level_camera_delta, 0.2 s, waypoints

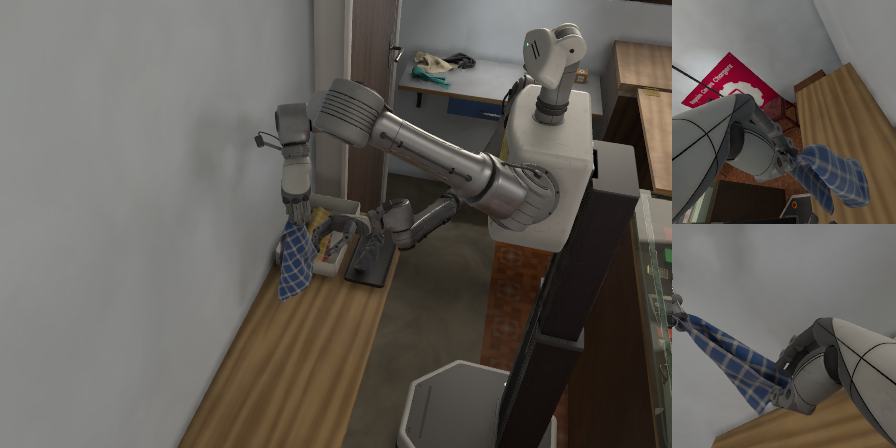R -22 1102 1164, -56 25 -79, -82 -4 57, 26, tips 15 29 134, 25 72 135, 7 71 135, -12 72 132. L -84 940 1092, 11 99 0, -2 0 100, 0, tips 17 -40 135, 25 -53 135, 7 -53 136, -11 -51 131. Base. Camera 1371, 1 66 75, 100 -1 0

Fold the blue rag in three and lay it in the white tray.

R498501499500498500499t500500500i500500500m500500500 L500500500t503475490i496513494m499509495r500500500 B500500500
